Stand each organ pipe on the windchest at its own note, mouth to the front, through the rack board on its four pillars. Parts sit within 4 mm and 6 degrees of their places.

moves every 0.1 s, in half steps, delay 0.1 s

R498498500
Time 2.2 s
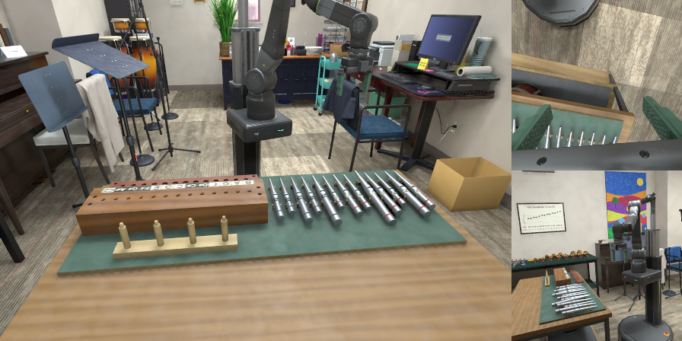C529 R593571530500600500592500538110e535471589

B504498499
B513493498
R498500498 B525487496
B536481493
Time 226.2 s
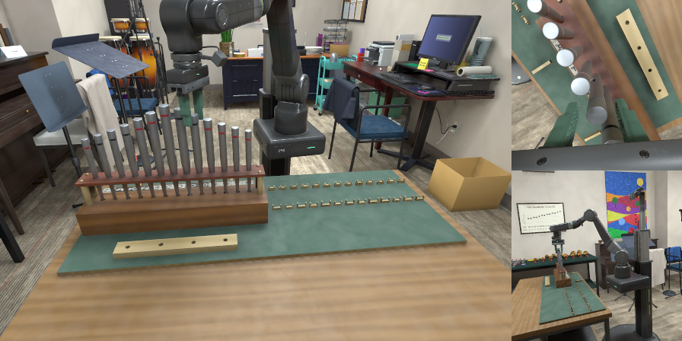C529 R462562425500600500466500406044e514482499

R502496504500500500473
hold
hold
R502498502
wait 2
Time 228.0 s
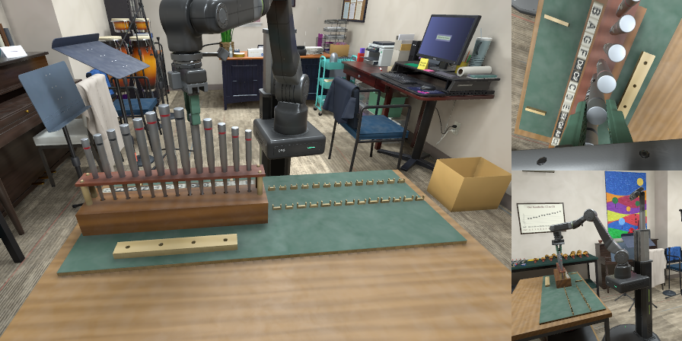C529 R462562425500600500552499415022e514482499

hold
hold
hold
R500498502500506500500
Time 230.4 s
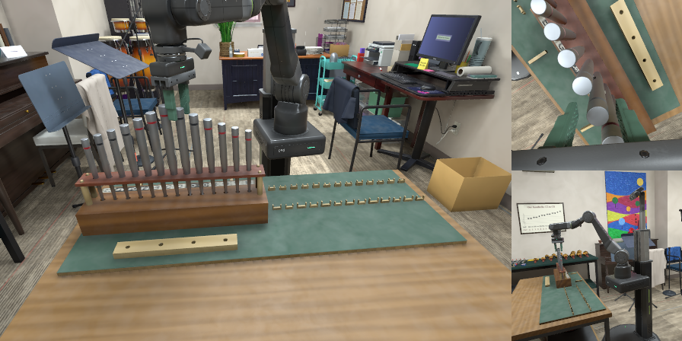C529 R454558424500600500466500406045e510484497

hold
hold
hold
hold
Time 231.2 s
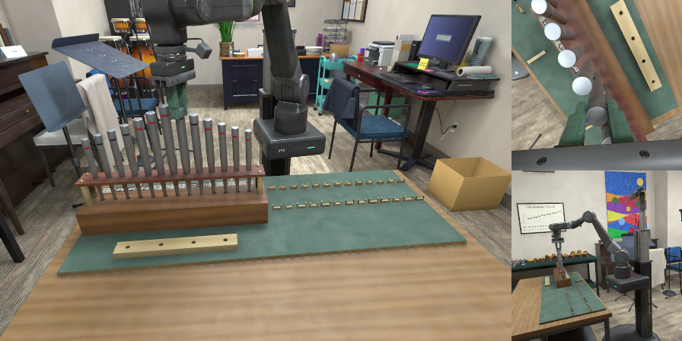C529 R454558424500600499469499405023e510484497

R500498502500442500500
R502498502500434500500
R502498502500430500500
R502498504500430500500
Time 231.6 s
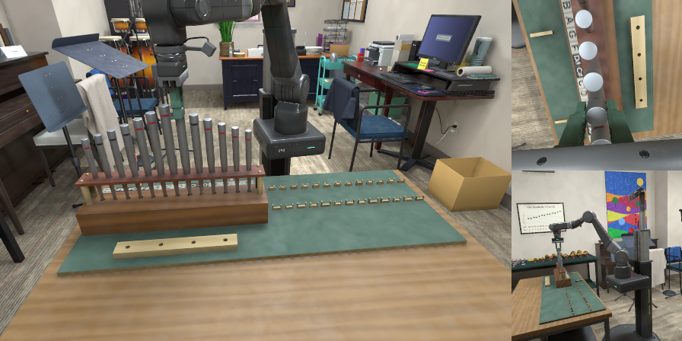C529 R454558424500600499511499401023e510484497

R502498504500438500500
R502498504500448500523
R502498502500470500500
R502498502500490500500
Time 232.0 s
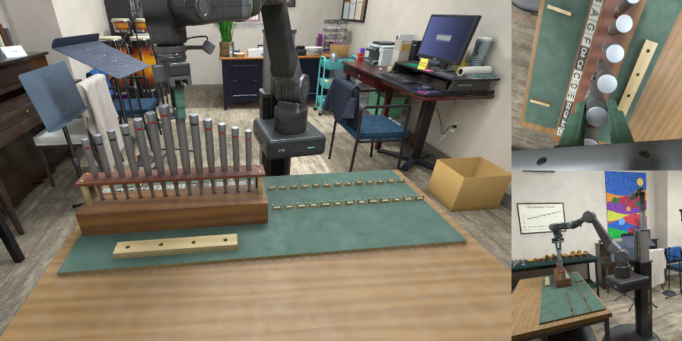C529 R454558424500600499551499414023e510484497

hold
R500498504500500500500
hold
hold
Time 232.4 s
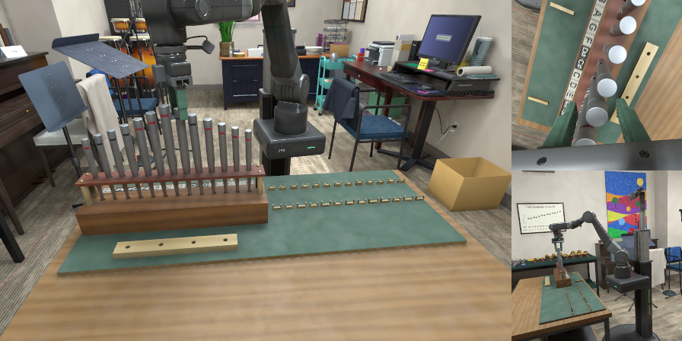C529 R454558424500600500553499415046e509484497

R500498502500506500500
R498498502500512500500
R496496500500520500500
R494496501500526500500
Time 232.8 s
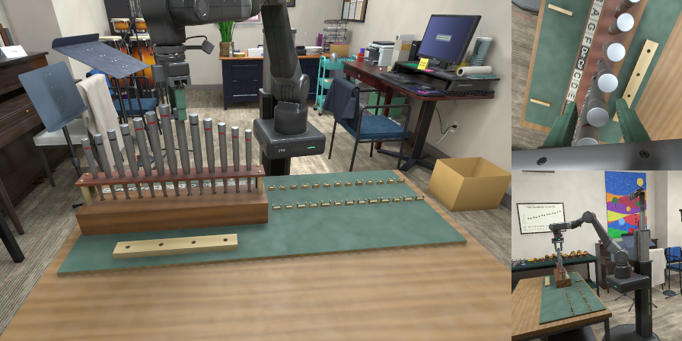C529 R454558424501600500547500412046e509485497

R492496501500532500500
R490496503500534500500
R490494501500536500500
R490494501500536500500
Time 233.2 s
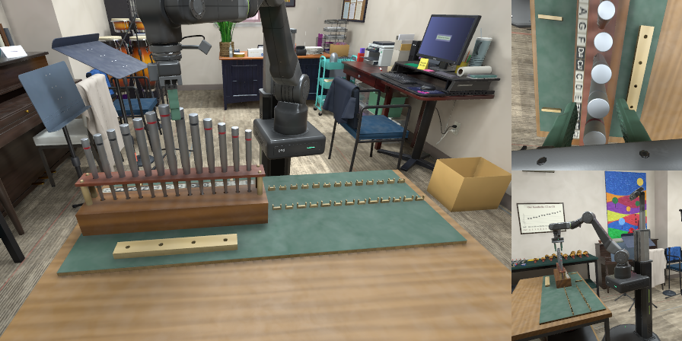C529 R452558424501600500526500403046e508485496

R490496501500534500500
R490496501498534500500
R492494501498536500500
R492494503500536500500
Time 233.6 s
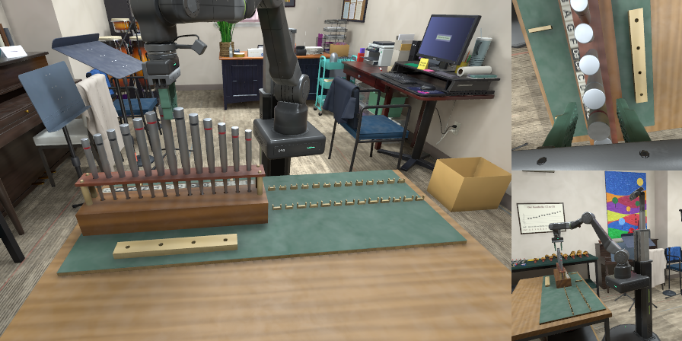C529 R449557423501600499499499400046e507486496

R492496501500534500500
R490496501500534500500
R490496501500532500500
R492496503500530500500
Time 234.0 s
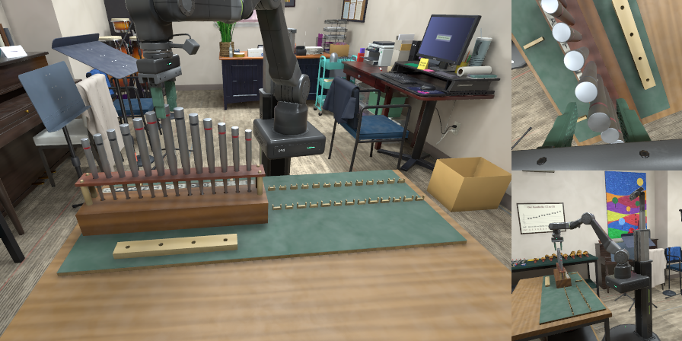C529 R447556423501600499474500404046e505487495

R496496502500524500500
R498496502500516500500
hold
R500498502
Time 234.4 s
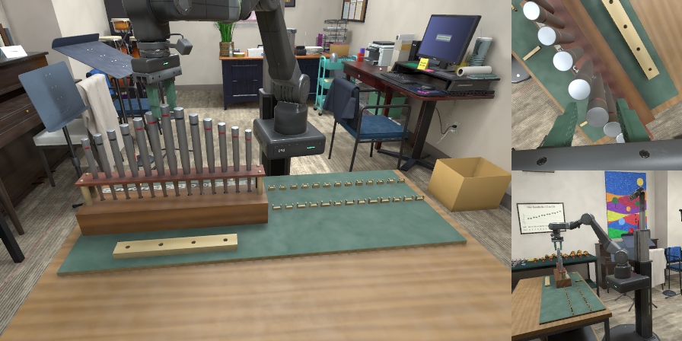C529 R446556423501600500459500409046e505488494

hold
hold
R500498504498500502473
hold
R502496502500500500500
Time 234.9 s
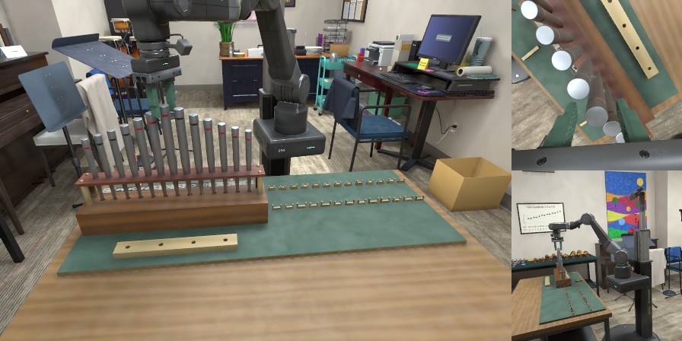C529 R445556423500600499459499409046e505488495

R502498502
hold
hold
R502498504500488500500
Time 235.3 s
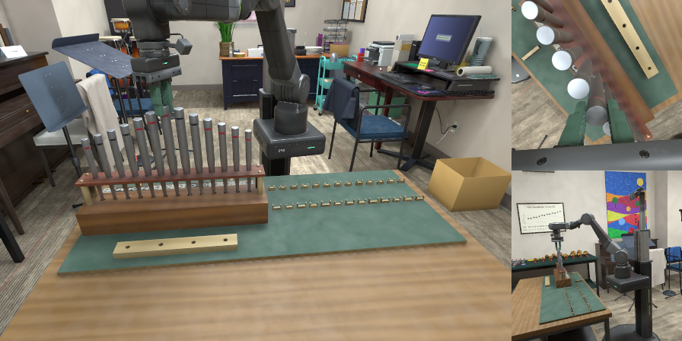C529 R445556423500600499459499409024e505488495

R502498502500464500500
R502498502500442500500
R502498502500426500500
R502498504500420500500
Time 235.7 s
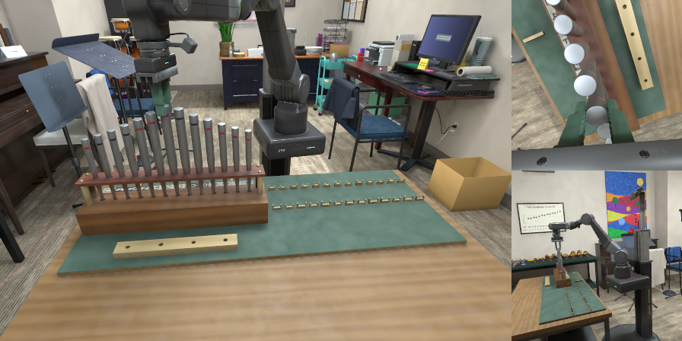C529 R446556423500600499489500401024e505488494

R500498504500418500500
R500498504500422500500
R502498502500432500500
R502498502500452500523
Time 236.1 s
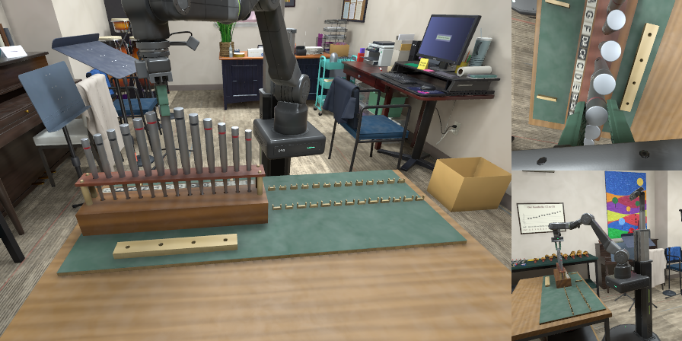C529 R445556423501600500546499411024e504488494

R502498504500478500500
hold
hold
R500498502500500500500
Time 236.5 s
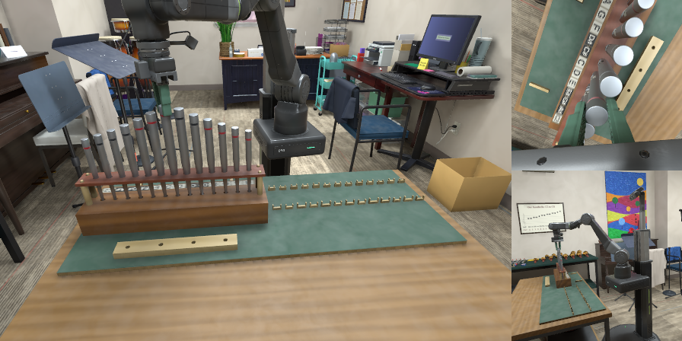C529 R446556423501600500559499419031e504488494

hold
R500500502500502500500
R500500504500508500500
R498500502500516500500
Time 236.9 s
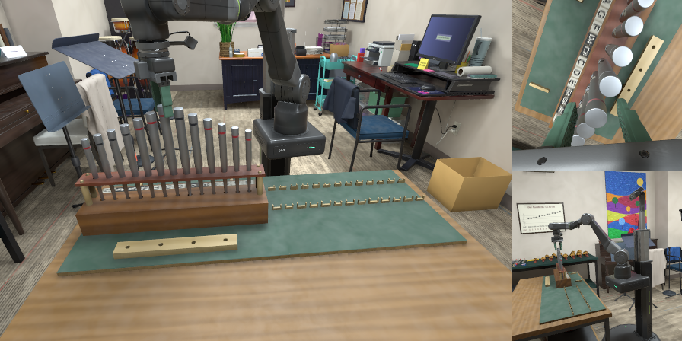C529 R445556423501600500558499418047e504489494

R494500503498524500500
R492502501498530500500
R492504501500534500500
R492504501500534500500
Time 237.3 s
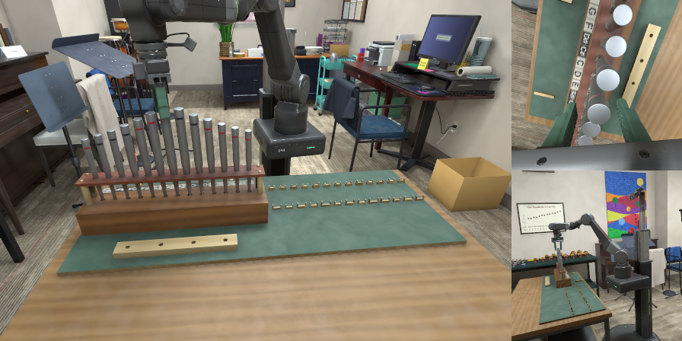C529 R444557423501600499542499409047e503489494

R490504501500534502500
R490502501500534502500
R492502501500534500500
R492502501498536500500
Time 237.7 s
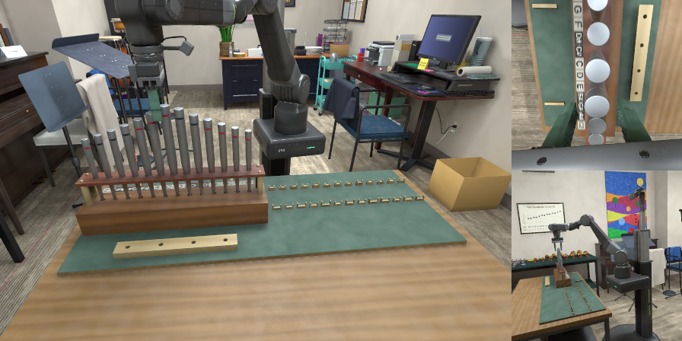C529 R441558422500600500517500401047e502490493

R490504501498536500500
R490504503500534500500
R490504501500534500500
R492502501500534500500
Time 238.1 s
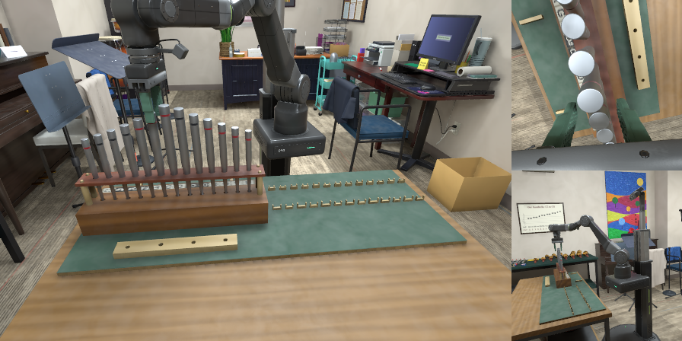C529 R439559422500600499491499400047e501492492

R492502501500532500500
R494502503500526500500
R496500502500520502500
R498498502500512502500
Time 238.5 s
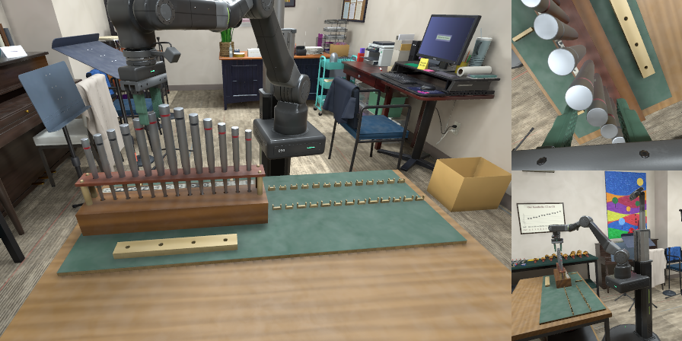C529 R437560422500600500469500405047e499493491

hold
hold
R500498504498500500471
hold
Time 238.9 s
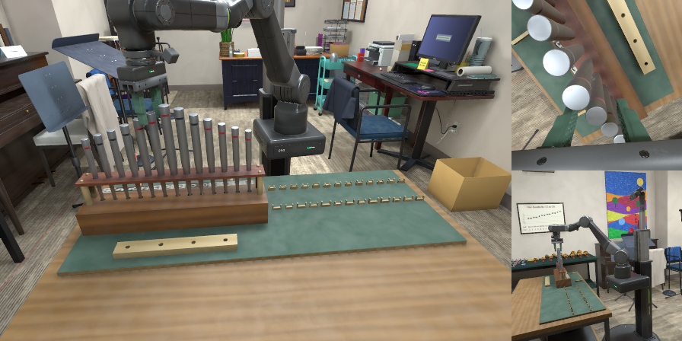C529 R437560422499600500466499406047e499493491

hold
hold
hold
hold
R502498502500496500500
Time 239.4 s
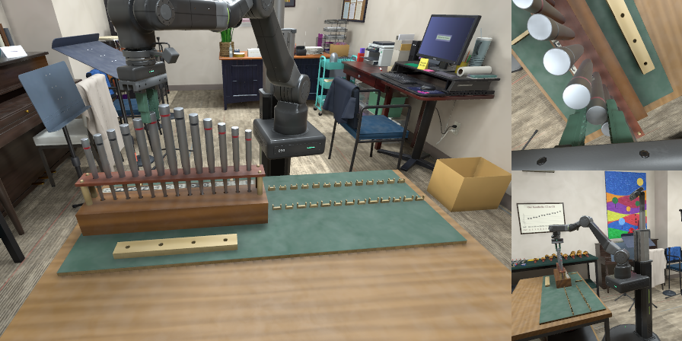C529 R437560422499600499466499406023e499493491

R502498502500478500500
R502498502500458500500
R502498504500444500500
R502498504500434500500
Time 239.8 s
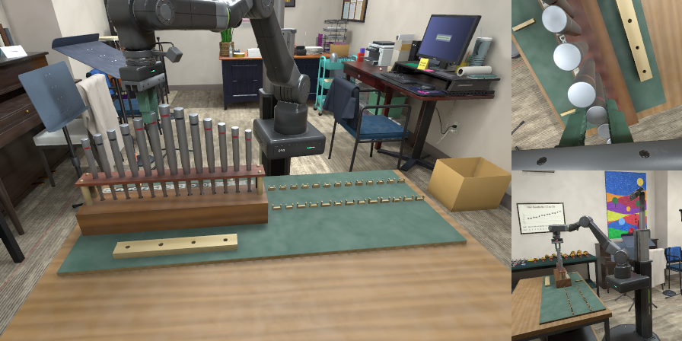C529 R437560422499600499487499401023e499493491

R502498504500430500500
R502498502500432500500
R502498502500438500500
R500498504500448500523
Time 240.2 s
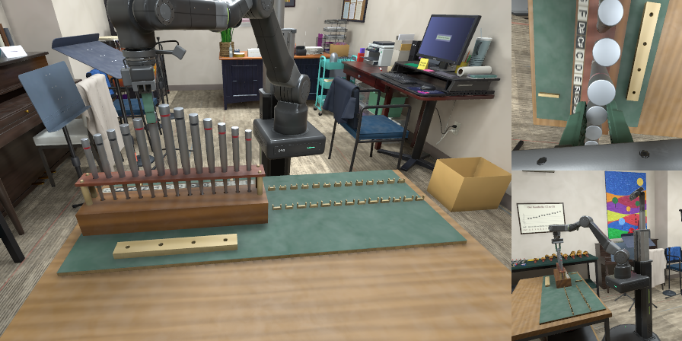C529 R437560422500600499536499407023e499493491

R500498504500470500500
hold
R502498502
hold
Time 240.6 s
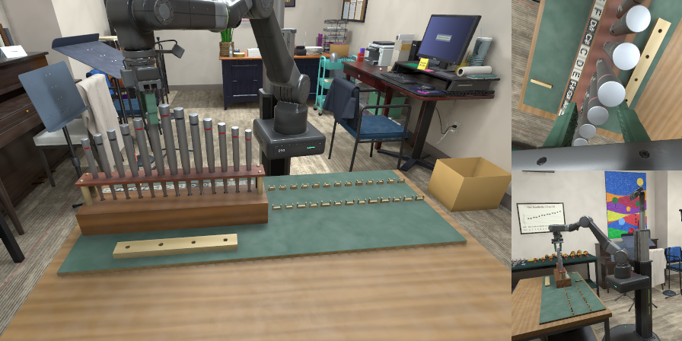C529 R437560422500600499553499415046e499493491

hold
R502494504
R502480504
R502464504
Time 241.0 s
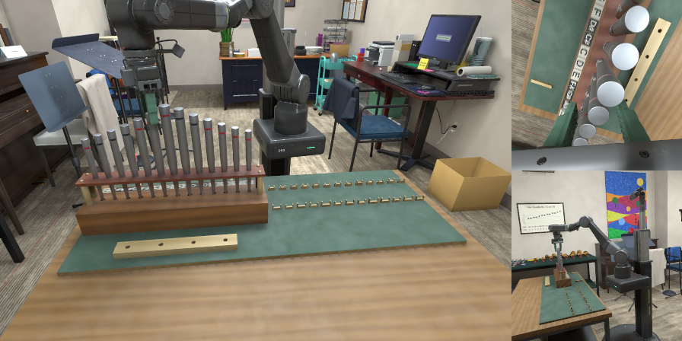C529 R437559422500600499552499415046e499493491

R503452508
R508448515
R519462536
R535484558
